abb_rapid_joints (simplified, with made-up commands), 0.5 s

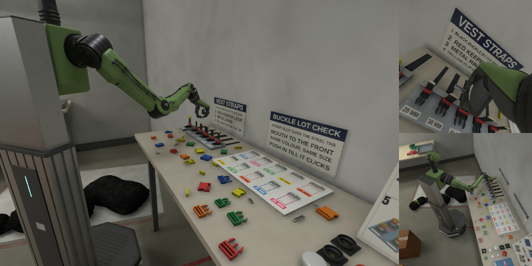R joints 31 27 75 -78 37, 611 -443 122, 1 -4 -100, 70 -71 3, 1, tips 18 35 106, 19 56 108, 7 45 63, -10 43 55. Torso joints 750. Base. Camera -579 -788 439, 91 28 -32, 30 -95 1
MoveAbsJ [31.3,27.4,75.4,-77.6,36.6], v10, fine, tool0;
g_MoveTo 0.7;
Set_thumb [17.7,34.5,106.0];
Set_index [18.6,55.9,107.7];
Set_middle [6.6,44.5,62.9];
Set_ring [-9.8,42.9,55.5];
Set_torso [750.3];
Set_base [0.0,0.0,0.0];

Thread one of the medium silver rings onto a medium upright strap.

MoveAbsJ [29.0,27.4,74.9,-74.2,36.8], v40, fine, tool0;
g_MoveTo 0.0;
Set_thumb [18.2,40.6,103.3];
Set_index [19.6,49.0,103.7];
Set_middle [6.6,44.6,62.9];
Set_ring [-9.8,42.1,55.9];
